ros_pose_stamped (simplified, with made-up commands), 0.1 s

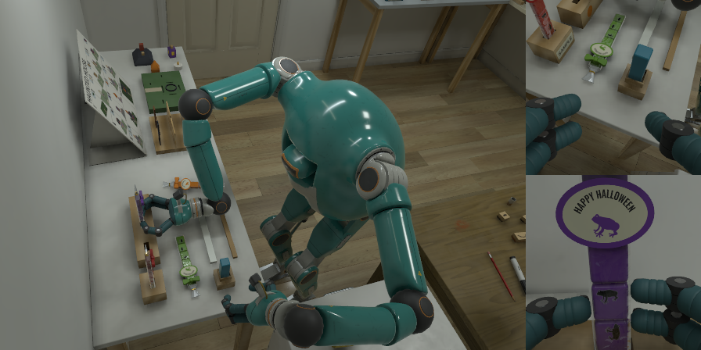R 626 -78 75, 98 -22 -2, -22 -98 1, 24, tips 0 -23 129, 12 19 130, -12 18 131. L 504 300 172, 9 -70 -71, -99 -13 0, 47, tips 0 33 145, 12 -32 147, -12 -32 146. Base. Camera 759 628 1040, -42 -53 -74, -85 51 11
right_pose: {position: {x: 0.6256, y: -0.0779, z: 0.0751}, orientation: {x: 0.709, y: -0.073, z: 0.697, w: 0.081}}
right_gripper: {position: 0.0244}
right_thumb: {thumb_x: 0.0000, thumb_y: -0.0228, thumb_z: 0.1295}
right_index: {index_x: 0.0115, index_y: 0.0189, index_z: 0.1303}
right_middle: {middle_x: -0.0115, middle_y: 0.0184, middle_z: 0.1307}
left_pose: {position: {x: 0.5041, y: 0.2997, z: 0.1718}, orientation: {x: 0.696, y: -0.608, z: 0.286, w: 0.252}}
left_gripper: {position: 0.0474}
left_thumb: {thumb_x: 0.0000, thumb_y: 0.0327, thumb_z: 0.1453}
left_index: {index_x: 0.0115, index_y: -0.0320, index_z: 0.1467}
left_middle: {middle_x: -0.0115, middle_y: -0.0316, middle_z: 0.1462}
base: {forward: 0.0000, left: 0.0000, turn_left: 0.000}

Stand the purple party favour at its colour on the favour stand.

right_pose: {position: {x: 0.6259, y: -0.0780, z: 0.0748}, orientation: {x: 0.709, y: -0.072, z: 0.697, w: 0.081}}
right_gripper: {position: 0.0315}
right_thumb: {thumb_x: 0.0000, thumb_y: -0.0268, thumb_z: 0.1295}
right_index: {index_x: 0.0115, index_y: 0.0239, index_z: 0.1303}
right_middle: {middle_x: -0.0115, middle_y: 0.0224, middle_z: 0.1307}
left_pose: {position: {x: 0.5042, y: 0.2996, z: 0.1718}, orientation: {x: 0.696, y: -0.608, z: 0.286, w: 0.252}}
left_gripper: {position: 0.0475}
left_thumb: {thumb_x: 0.0000, thumb_y: 0.0334, thumb_z: 0.1451}
left_index: {index_x: 0.0115, index_y: -0.0317, index_z: 0.1466}
left_middle: {middle_x: -0.0115, middle_y: -0.0317, middle_z: 0.1461}
